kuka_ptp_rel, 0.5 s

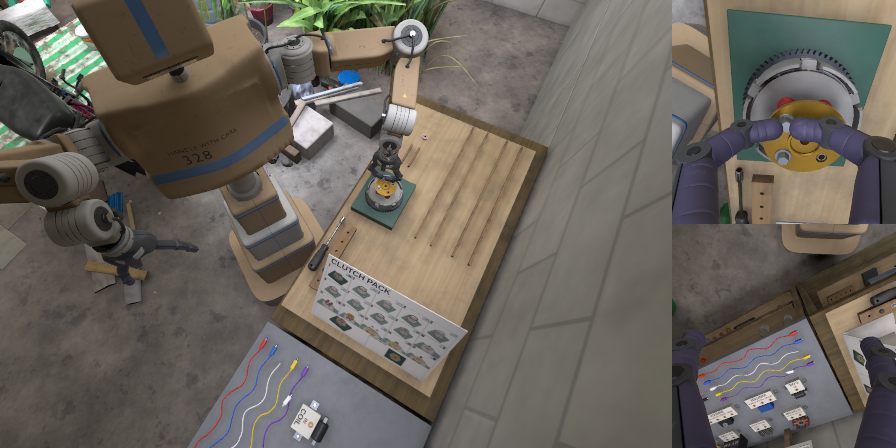R joints 143 27 -112 105 -84 46 71, 340 -227 1274, 0 0 -100, 0 100 0, 126, tips 0 -74 146, 0 74 147. L joints 96 75 -119 119 -68 -10 -11, 263 436 956, 0 0 -100, 80 60 0, 4, tips 0 12 130, 0 -8 131. Torso joints 629. Base. Camera 715 34 1961, -35 16 -92, 49 87 -4

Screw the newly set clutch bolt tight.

R: PTP_REL {A1 0.14, A2 0.12, A3 -0.03, A4 0.02, A5 -0.09, A6 0.08, A7 -0.14}
L: PTP_REL {A1 1.70, A2 -0.30, A3 -1.93, A4 -0.03, A5 0.38, A6 0.32, A7 -62.70}
L: GRIP(0.0)
L: SET_thumb({thumb_x 0.0, thumb_y -1.3, thumb_z -1.0})
L: SET_index({index_x 0.0, index_y 0.9, index_z -1.0})
